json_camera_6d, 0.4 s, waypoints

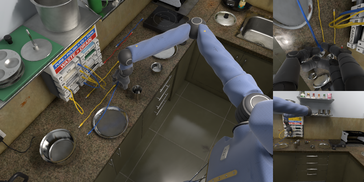R -115 -52 1569, -22 27 94, -61 -79 8, 0, tips 0 -6 168, 15 16 177, -15 -25 119. Base. Camera 1502, 0 -55 -83
{"arm": {"position": [-0.115, -0.052, 1.569], "rotation": [-0.760, 0.557, -0.335, -0.613, -0.785, 0.085], "gripper": 0.000, "thumb": [0.000, -0.006, 0.168], "index": [0.015, 0.016, 0.177], "middle": [-0.015, -0.025, 0.119]}, "base": [0.000, 0.000, 0.000]}

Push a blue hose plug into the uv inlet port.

{"arm": {"position": [-0.085, -0.075, 1.405], "rotation": [-0.606, 0.580, -0.544, -0.715, -0.697, 0.052], "gripper": 0.000, "thumb": [0.000, 0.013, 0.154], "index": [0.015, -0.009, 0.166], "middle": [-0.015, -0.025, 0.118]}, "base": [0.000, 0.000, 0.000]}
